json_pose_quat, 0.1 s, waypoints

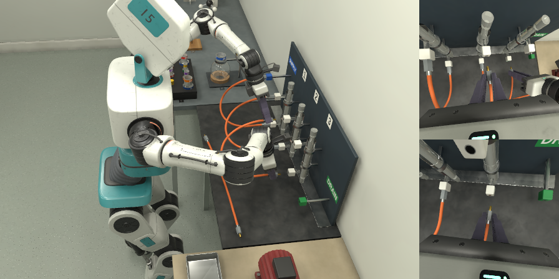R 520 -124 84, 31 16 -94, -2 -99 -17, 17. L 522 35 232, 31 -23 -92, 1 -97 25, 17. Base. Camera 82 -1235 1300, 12 73 -67, 99 -14 3
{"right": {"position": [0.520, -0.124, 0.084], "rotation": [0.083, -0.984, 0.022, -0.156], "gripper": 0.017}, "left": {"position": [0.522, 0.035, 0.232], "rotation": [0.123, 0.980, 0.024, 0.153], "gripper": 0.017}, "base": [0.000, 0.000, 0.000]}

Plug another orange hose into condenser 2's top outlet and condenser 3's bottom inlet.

{"right": {"position": [0.537, -0.119, 0.082], "rotation": [0.086, -0.983, 0.017, -0.158], "gripper": 0.000}, "left": {"position": [0.538, 0.035, 0.232], "rotation": [0.123, 0.980, 0.021, 0.156], "gripper": 0.000}}
